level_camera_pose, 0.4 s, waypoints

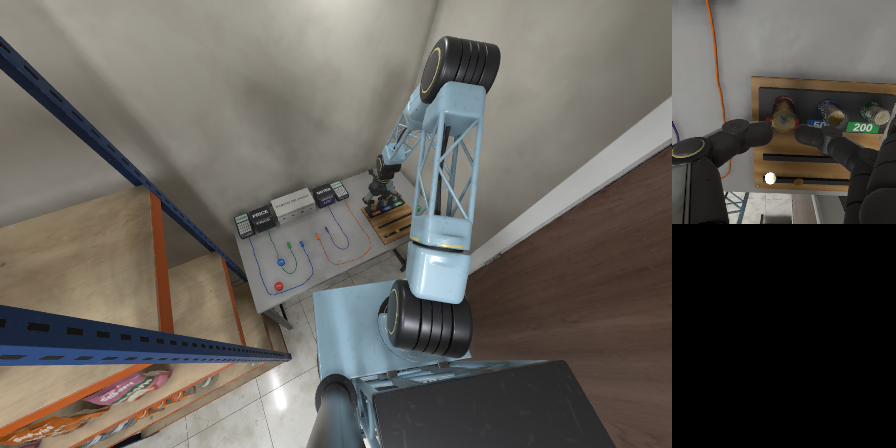R 207 931 709, -3 100 6, 90 0 45, 22, tips 0 -24 157, 30 123 158, 0 22 159, -30 123 158. Base. Camera 1828, 0 85 52, 100 0 0
R552733427497600506590500545022t500500500i500500500m500500500r500500500 B500500500

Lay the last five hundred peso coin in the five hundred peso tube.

R564743393500600500591500542022t500499501i500502498m500500501r500502499
